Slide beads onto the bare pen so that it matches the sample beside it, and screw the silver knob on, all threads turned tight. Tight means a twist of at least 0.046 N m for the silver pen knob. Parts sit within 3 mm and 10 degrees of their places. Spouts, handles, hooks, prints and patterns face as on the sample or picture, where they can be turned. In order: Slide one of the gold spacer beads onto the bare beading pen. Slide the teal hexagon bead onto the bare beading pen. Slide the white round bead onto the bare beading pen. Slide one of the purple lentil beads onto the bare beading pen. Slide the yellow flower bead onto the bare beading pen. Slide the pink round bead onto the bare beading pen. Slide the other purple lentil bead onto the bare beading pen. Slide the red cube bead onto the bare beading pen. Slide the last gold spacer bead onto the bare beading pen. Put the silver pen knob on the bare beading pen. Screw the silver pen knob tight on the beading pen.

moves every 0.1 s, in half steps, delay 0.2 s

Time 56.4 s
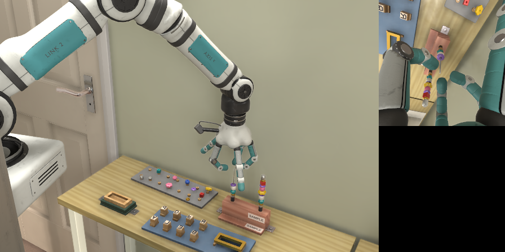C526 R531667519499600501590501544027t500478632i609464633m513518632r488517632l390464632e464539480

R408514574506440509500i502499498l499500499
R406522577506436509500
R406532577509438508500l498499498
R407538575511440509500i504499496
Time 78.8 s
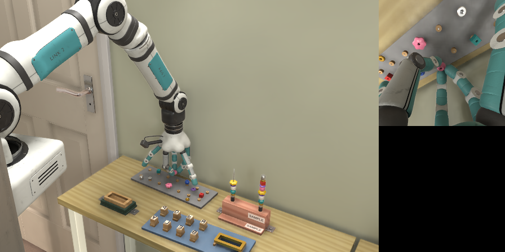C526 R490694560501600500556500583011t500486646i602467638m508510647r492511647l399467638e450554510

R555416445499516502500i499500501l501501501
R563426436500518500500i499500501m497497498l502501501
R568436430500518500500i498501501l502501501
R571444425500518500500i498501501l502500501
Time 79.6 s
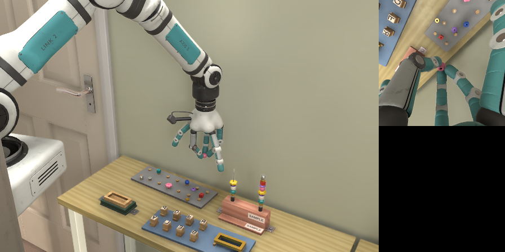C526 R516665535499600501574500567011t500486646i598468640m508510647r492511647l402468640e455535489

R563482434498514499500
R550492446500512500500
R534502463
R521506475499502497500
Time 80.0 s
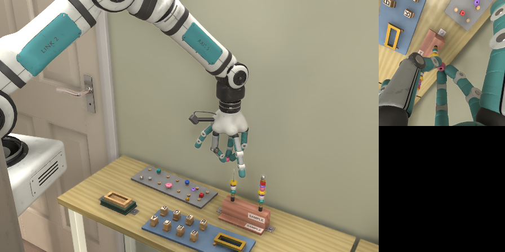C526 R531660520499600500582500558011t500486646i598468640m508510647r492511647l402468641e460535481

R508504488
hold
hold
hold
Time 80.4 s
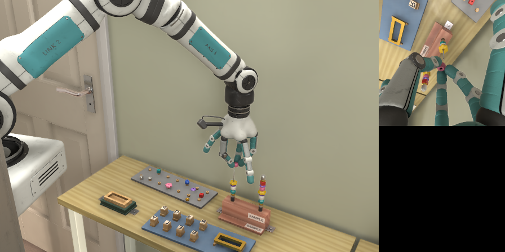C526 R535661516500600500583500556011t500486646i598468640m508510647r492511647l402468641e463536478

R495504504
R493510507
R494512506
R496510502
R498508499
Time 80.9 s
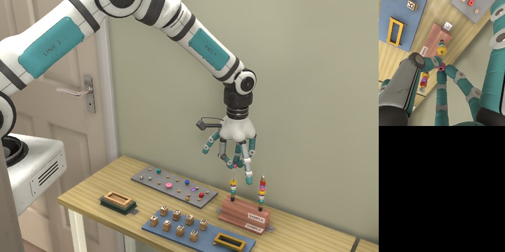C526 R534663517500600500583500556011t500486646i598468640m508510647r492511647l402468641e463537479

R498508499
R498516499
R497524498
R497530498
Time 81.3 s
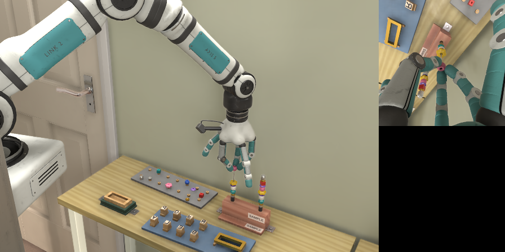C526 R534665517500600500583500556011t500486646i598468640m508510647r492511647l402468641e464538480

R498530499
R498526499
R498518499
hold
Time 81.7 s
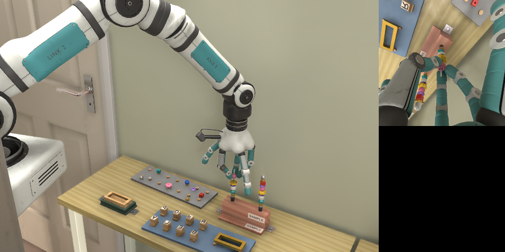C526 R534672517500600500583500556011t500486646i598468640m508510647r492511647l402468641e466542481

hold
hold
hold
R498500499m499498499r502498498
Rt500501500m500499500r501499500
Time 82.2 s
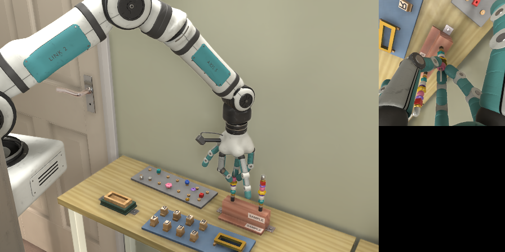C526 R534674517500600500583500556011t500486646i598468640m508510647r492511647l402468641e467544481

Rt500499500m500501500r500501500
R497492498m500501500r499501500
R497478498t500499500m500501500
R497460501t500499500m501501500r499501500
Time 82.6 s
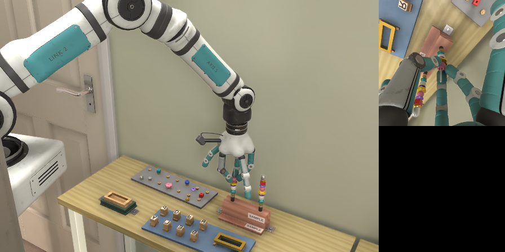C526 R534674517500600500583500556012t500485647i598468640m508511647r492511647l402468641e467544481

R497440501t500497500m502502500r498503500
R493430503t500496500i501500499m503503500r498504500l499500499
R480440513t500497500i508497495m503504500r498503500l492498495
R469458522501500503500i511496492m502503500l489497492
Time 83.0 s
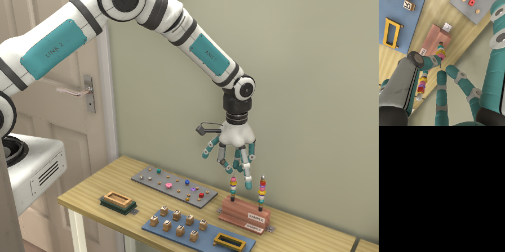C526 R534665517500600500583500556016t500483647i598468640m509512647r490513647l402468641e464539480

R475478517i511496492l489496492
R489492505i508498494l492497493
Ri505499496
Rl498499498
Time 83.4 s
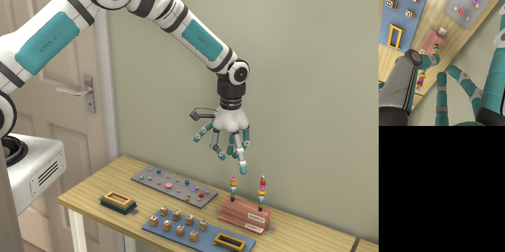C526 R530658521499600500583501556022t500481647i608465633m512515647r489515647l391465633e460533480

Ri501500499l496499496
Ri503499497l496499496
Rt500496501m502503501r498503501l497499497
Rt500480506m512517506r488517506
Rt500458506m527537506r473537506l497499497
